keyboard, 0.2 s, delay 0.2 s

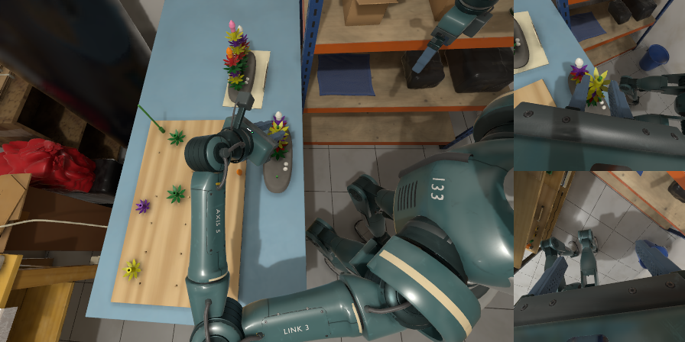R 404 481 472, 0 100 0, 74 0 68, 110. L -2 481 271, 52 65 55, 73 0 -68, 30. Base. Camera 681, -8 94 33, 100 9 0

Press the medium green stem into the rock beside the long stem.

L> a32 f8 w2 q7
